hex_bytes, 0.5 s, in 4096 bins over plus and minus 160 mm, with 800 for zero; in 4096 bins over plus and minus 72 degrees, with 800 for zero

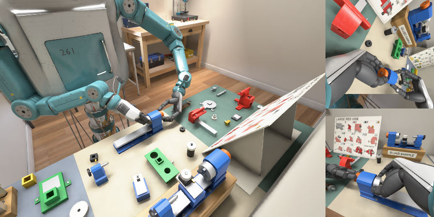R -79 423 485, 53 76 37, 58 0 -82, 19, tips 16 23 124, 16 69 125, 6 45 63. L -16 431 532, -82 0 -57, -36 -78 52, 25, tips 16 -27 124, 23 -67 125, 7 -67 125. Base. Camera 503, -2 61 80, 100 3 0

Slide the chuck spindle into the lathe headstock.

800800800800800800F508008008008008008008008008007F67F57EE80E7FEB2AB547F88BF83580A79781B7FC792816800800800
